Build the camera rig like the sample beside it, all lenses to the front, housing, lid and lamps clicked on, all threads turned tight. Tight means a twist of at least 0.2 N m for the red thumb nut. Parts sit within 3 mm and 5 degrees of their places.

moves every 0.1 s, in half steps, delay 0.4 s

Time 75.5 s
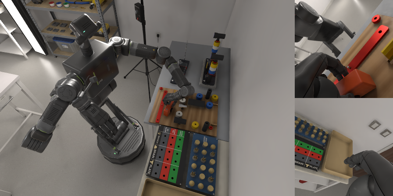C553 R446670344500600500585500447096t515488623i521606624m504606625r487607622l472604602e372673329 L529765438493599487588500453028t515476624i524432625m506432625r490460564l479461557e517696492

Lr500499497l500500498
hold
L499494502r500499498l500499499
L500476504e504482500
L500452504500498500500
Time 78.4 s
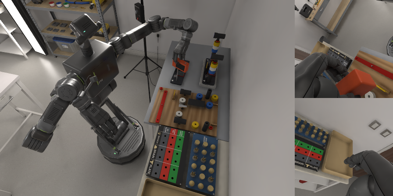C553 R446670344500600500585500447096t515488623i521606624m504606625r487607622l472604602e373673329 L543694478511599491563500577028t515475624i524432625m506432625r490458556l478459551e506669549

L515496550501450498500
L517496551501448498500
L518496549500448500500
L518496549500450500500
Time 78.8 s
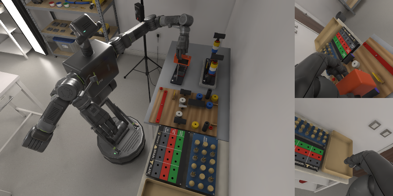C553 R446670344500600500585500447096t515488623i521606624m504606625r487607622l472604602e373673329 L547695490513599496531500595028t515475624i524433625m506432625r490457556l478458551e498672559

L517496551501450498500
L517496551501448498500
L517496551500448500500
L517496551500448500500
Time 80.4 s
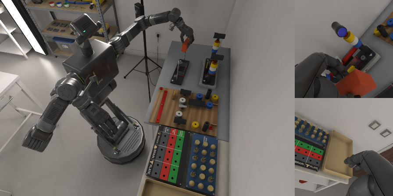C553 R446670344500600500585500447096t515488623i521606624m504606625r487607622l472604602e373673329 L563701533505599513409500541028t515475624i524433625m506432625r489457556l478458551e479682576

L499608497e491502505
L498602499e495502502
L498586499
L499562497
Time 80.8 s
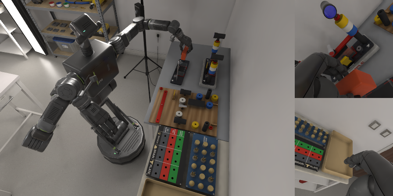C553 R446670344500600500585500447096t515488623i521606624m504606625r487607622l472604602e373673329 L563723534505599514407500536028t515475624i524433625m506432625r489457556l478458551e474685579

L499532497
L498508499
hold
hold
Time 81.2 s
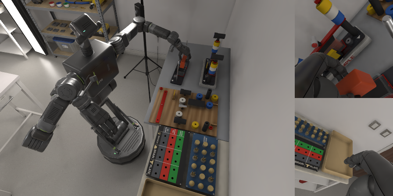C553 R446670344500600500585500447096t515488623i521606624m504606625r487607622l472604602e373673329 L563744535505599513407500536028t515475624i523432625m506432625r489457556l478458551e473686579

hold
hold
L500494496
L499494493
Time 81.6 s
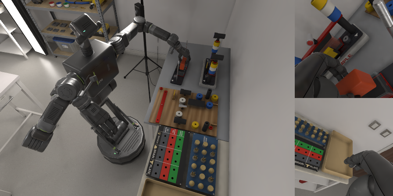C553 R446670344500600500585500447096t515488623i521606624m504606625r487607622l472604602e373673329 L563747535505599513407500536028t515475624i523432625m506432625r489457556l478458551e473685579

hold
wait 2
L496506496504500500500
L492516494507502499500
L494518495
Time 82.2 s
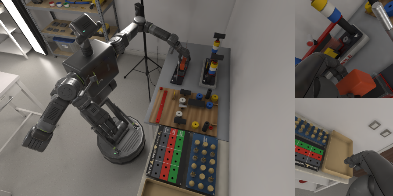C553 R446670344500600500585500447096t515488623i521606624m504606625r487607622l472604602e373673329 L563747534505599513407500536028t515475624i523432625m506432625r489457556l478458551e474685579

L496514498
L498510499
L500508500
L504504497
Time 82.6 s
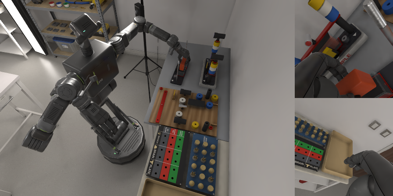C553 R446670344500600500585500447096t515488623i521606624m504606625r487607622l472604602e373673329 L563749534505599516407499536028t515475624i523432625m506432625r489457556l478458551e474685579

L507500495
L504500496
L499502497t502469489i499517495m500515494
L496506498
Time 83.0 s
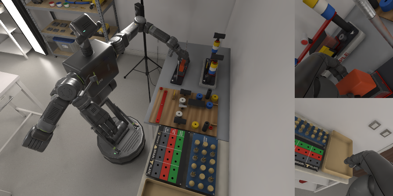C553 R446670344500600500585500447096t515488623i521606624m504606625r487607622l472604602e373673329 L562752534506599516407499537028t515475624i523432625m506432625r489457556l478458551e475685578

L496506498
hold
hold
hold
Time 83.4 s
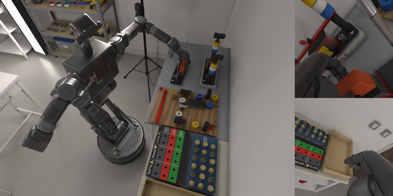C553 R446670344500600500585500447096t515488623i521606624m504606625r487607622l472604602e373673329 L563753533506599516407499537028t515475624i523432625m506432625r489457556l478458551e476685578

L501512498
L501526498501500498500
L498532499
L498528499
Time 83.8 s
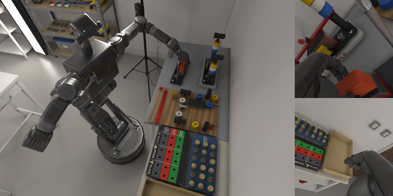C553 R446670344500600500585500447096t515488623i521606624m504606625r487607622l472604602e373673329 L563754533506599516407499537028t515475624i524433625m506432625r489457556l478458551e476685578

L498522499
L499514497
hold
L498504499
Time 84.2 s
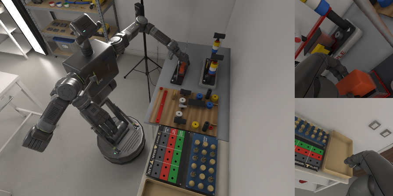C553 R446670344500600500585500447096t515488623i521606624m504606625r487607622l472604602e373673329 L563759533506598516407500537028t515475624i524433625m506432625r489457556l478458551e477684577

hold
hold
L498506499t501484496i499508498m500507497
Lt500499500i500501500m500501500
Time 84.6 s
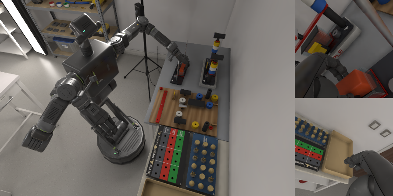C553 R445670344500600500585500447096t515488623i521606624m504606625r487607622l472604602e373673329 L563762533507598516407501537028t515476624i523433625m506432625r489457556l478458551e478684576

Lt500501500i500499500m500499500
Lt500501500i500498500m500498500
Li500497500m500497500
Lt500501500i500495501m500497500
Lt501505499i501489501m500493500r500501504l500501503
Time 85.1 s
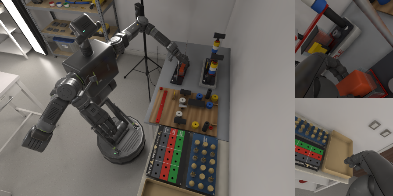C553 R445670344500600500585500447096t515488623i521606624m504606625r487607622l472604602e373673329 L563762533507598516407501537031t514478625i523433625m506432626r489457556l478458551e478684576

Lt501505499i501487501
L500504500t501503500i501485501r501503504l501502506
Lt500501500i501494500r500501505
Lt500499501i500502500r500501505l500500503
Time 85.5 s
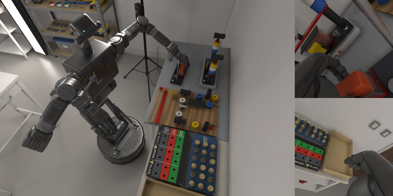C553 R445670344500600500585500447096t515488623i521606624m504606625r487607622l472604602e373673329 L563762533507598516407501537034t514480625i523433624m506429626r489457556l478458551e478684576

Li500504500r500500504l500500502
Lt501498500i500503500
L499502502t501498500l501500501
Li500501500r500500501l501500501
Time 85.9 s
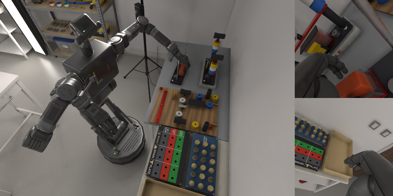C553 R446670344500600500585500447096t515488623i521606624m504606625r487607622l472604602e373673329 L563762533506598516407500537048t515484624i524420625m506423626r490460562l478461557e479684576

hold
Lt501498500
L498490499
L497470496
L495442488t500495500i500506500m500506500
L492414480t500490500i500511500m500512500
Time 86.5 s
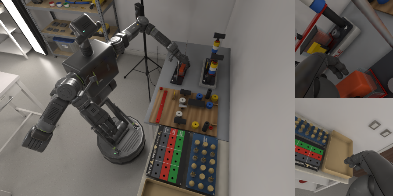C553 R446670344500600500585500447096t515488623i521606624m504606625r487607622l472604602e373673329 L563762533506598516407500537045t515484625i524424625m506423626r490460566l479461559e479684576

L490398475497498501500t500496500i500502500m500502500e483506507
L489394468496498503500t501486497i499506499m500506498r500500498l500500499e491508505
L487396462496498503500t500497500i500504500m500504500r500499500l500500501
L486396460495498502500t499498500r500500501l500500501
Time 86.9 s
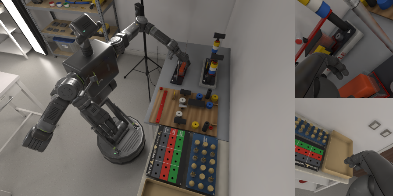C553 R446670344500600500585500447096t515488623i521606624m504606625r487607622l472604602e373673329 L563754532506598516407500537038t515480625i524427625m506427626r490460566l479461559e477684577

L485400454494498504500t500498500i500502500m500502500r500500501l501500500
L482404446491498505500t501483495i499508498m499508497r500500497l500500497
L477416433489496504500t500499500i500502500m500502500r500500499l500500499
L474434422488496505500t499505502i500498501m500498501r500500501l500500501
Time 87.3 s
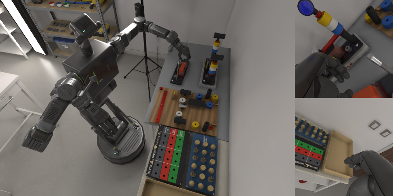C553 R446670344500600500585500447096t515488623i521606624m504606625r487607622l472604602e373673329 L560733525505599514406500535021t516470624i524434625m506434625r490460565l479461559e475685578

L470456412486496506500
L468478406484496505500i500498500
L466502405484494505500
L467524408487494505500
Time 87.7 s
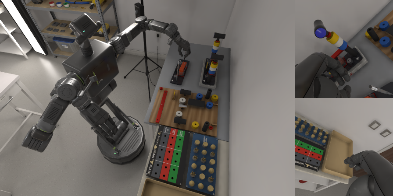C553 R446670344500600500585500447096t515488623i521606624m504606625r487607622l472604602e373673329 L556714513503600507406500533010t516464623i523439625m506439624r490460565l479461558e479683576

L471546414487496505500
L475566425487496503500
L477582437489496504500e521500479
L479592447490498502500e522500478
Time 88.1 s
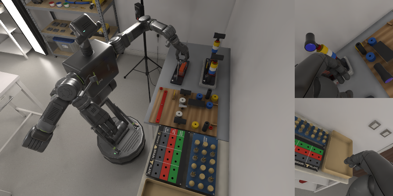C553 R446670344500600500585500447096t515488623i521606624m504606625r487607622l472604602e373673329 L549711493499600496404500530019t515470625i523436625m506435625r490460566l479461560e487679571

L483596454490498502500
L485600459493498501500
L489592468495498502500
L491578478
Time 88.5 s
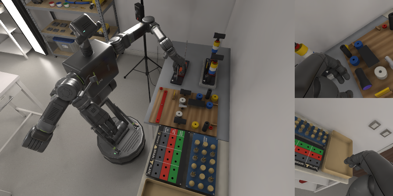C553 R446670344500600500585500447096t515488623i521606624m504606625r487607622l472604602e373673329 L544726478496599488404500527020t515470625i523436625m506435625r490460566l479461560e493678565

L495550488
L497524496
hold
hold
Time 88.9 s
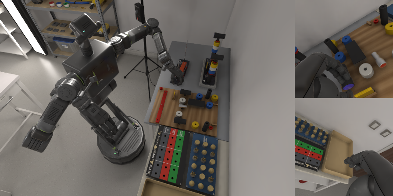C553 R446670344500600500585500447096t515488623i521606624m504606625r487607622l472604602e373673329 L541746470495599484403499526020t515470625i523436625m506435625r490460566l479461560e499680560

hold
hold
hold
hold
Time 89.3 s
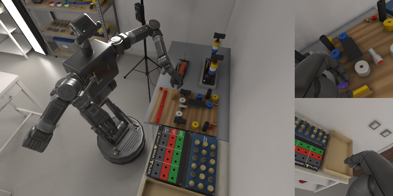C553 R446670344500600500585500447096t515488623i521606624m504606625r487607622l472604602e373673329 L541751469495598483403500526020t515470625i523436625m506435625r490460566l479461560e501682558

L501498503
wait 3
L498500499
Le498512499
Le495520506
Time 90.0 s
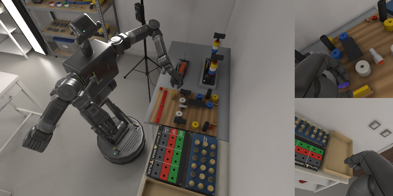C553 R446670344500600500585500447096t515488623i521606624m504606625r487607622l472604602e373673329 L541751469495599483403500526020t515470625i523436625m506435625r490460566l479461560e500682558

Le494528504
Le494528504
Le494526504
L500498500e493526505
Le494524504
